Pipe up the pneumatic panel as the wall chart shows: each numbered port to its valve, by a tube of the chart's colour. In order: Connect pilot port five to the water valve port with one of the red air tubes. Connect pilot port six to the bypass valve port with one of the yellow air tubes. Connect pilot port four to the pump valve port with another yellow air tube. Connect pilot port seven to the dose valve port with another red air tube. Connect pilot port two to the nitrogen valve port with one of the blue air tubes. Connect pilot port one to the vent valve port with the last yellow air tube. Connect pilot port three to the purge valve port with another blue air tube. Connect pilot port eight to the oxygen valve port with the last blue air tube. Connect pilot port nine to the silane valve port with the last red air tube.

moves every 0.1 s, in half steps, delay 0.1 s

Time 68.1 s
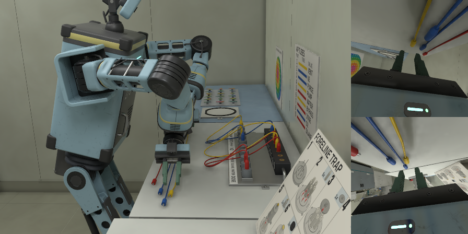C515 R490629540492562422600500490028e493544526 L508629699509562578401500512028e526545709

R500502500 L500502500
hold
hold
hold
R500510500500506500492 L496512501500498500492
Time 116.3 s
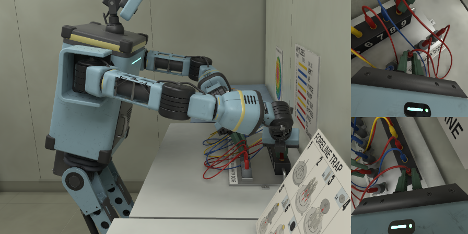C515 R584622573520579558595499468012e498564534 L555624590536580451421499439012e524565690

R494552493 L501550502509500508500
R496550495 L501542502
R497534497493500506500 L501528502506500505500
R498516499495500504500 L500514500502500501500
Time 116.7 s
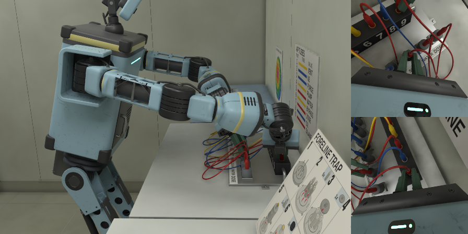C515 R584622572520578559595499468012e499564535 L555625590536580451421498439012e524565690

R500504500496500501500 L500504500502500501500e502492501
R500496500498500501500 L499496498500500500500
R500494500 L499494498
hold
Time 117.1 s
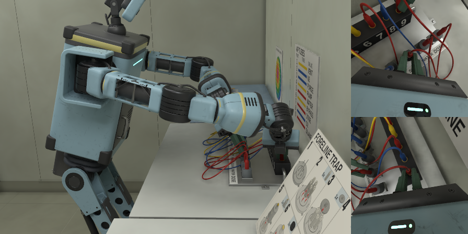C515 R584622572520578559595499468012e497564532 L555625590536579451421499439012e525565691

hold
R498498501 L498500501
hold
hold
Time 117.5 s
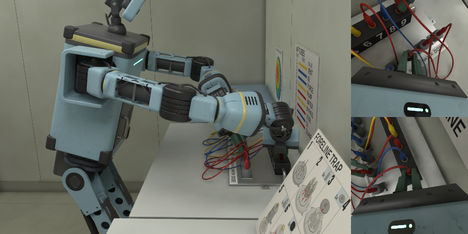C515 R584622573520579558595499468012e497564532 L555625590536579451421499439012e524565691

hold
R498500501502500499514 L498500501500500500514
hold
hold
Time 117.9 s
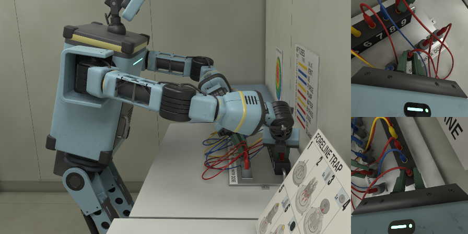C515 R584621573521578558595499468026e497563533 L555624590536579451420499439021e524565691

L499508502
R498500494 L497498505
R494476481 L489474514
R492446473 L485446519
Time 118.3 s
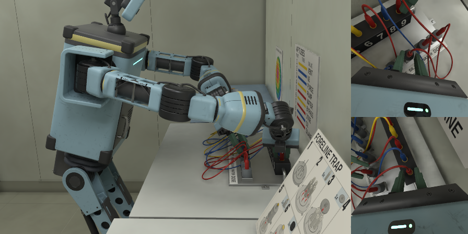C515 R584620572520579559595499468026e497563532 L554623591536579451421499439026e525564692

R493414477 L485414519
R483404486498498501500 L488402529502502501500e510440534
R461412489494498502500e467446453 L486412558505506503500e509436558
R438440489490498503500e452452443 L483438589509510503500e502450585
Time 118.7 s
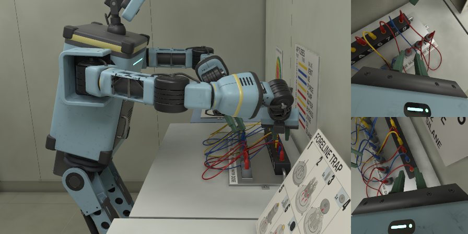C515 R580602567520579558595499469026e494555526 L551604597535580451420499440026e526554698

R421464488488496502500e443466442 L477464611511514503500e495464602
R412486486489496503500e438478445 L474484623513514502500e485476611
R411494487489496503500e438482452 L474492631514514504500e476480616
R411492487487494504500 L474492629514516504500e467482612
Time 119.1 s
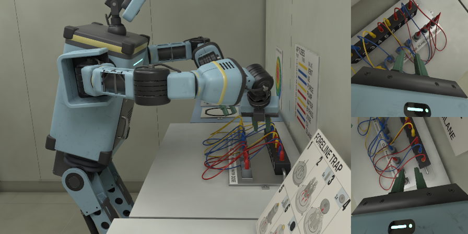C515 R563595564518584551596498471026e482547513 L545597622530584455414503448026e525546719

R409494488487494504500 L474494629514516506500e458486611
R408492486489496503500 L474490631514514506500e448486607
R410492485489496503500 L474490631516514504500e440488606
R411492487487496506500 L474492629516514504500
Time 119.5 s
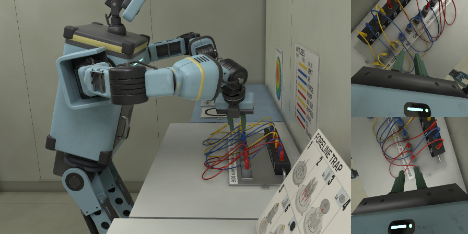C515 R543593561514589543597497474026e467544504 L540594650522589460409504459026e516542744

R412492486487496506500 L475492626514514504500
R421494486489496503500 L477494618512514505500
R434494488490496503500 L480494600512512505500
R448496493492496502500 L484494580509508503500
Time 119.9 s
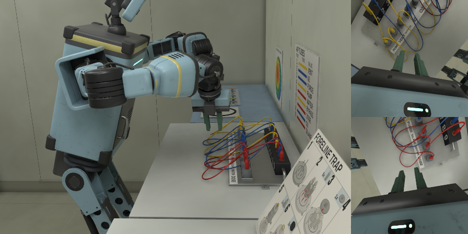C515 R524592559511593535597497477026e454544499 L534592676516593467405506469026e500542764

R463496494494496502500 L491498559507506502500
R476498497497498503500 L494500537505504503500
R489500497 L499500517
L501500504
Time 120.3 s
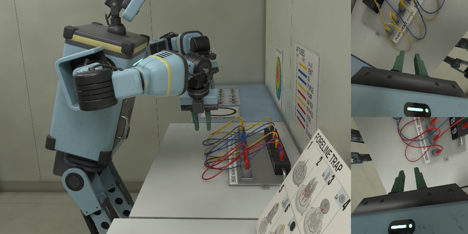C515 R517591558509594532598497479026e448544497 L532591686514594470404505473026e491543772

R500500500
hold
hold
hold
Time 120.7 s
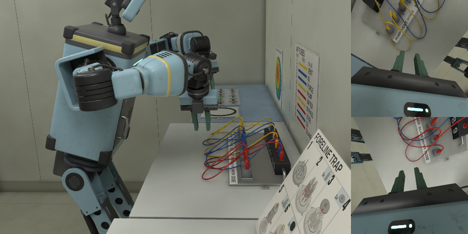C515 R517591557509594532598498479026e448544497 L532591687514594470404505473026e491543772

hold
hold
hold
hold
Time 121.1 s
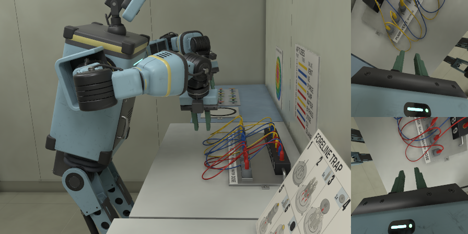C515 R517591558509594532598498479026e448544497 L532591687514594470404505473026e491543772

hold
hold
hold
hold
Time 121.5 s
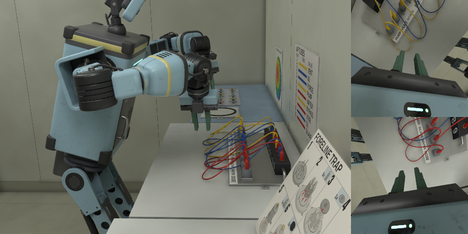C515 R517591558509594532598498479026e448544497 L532591687514594470404505473026e491543772

done
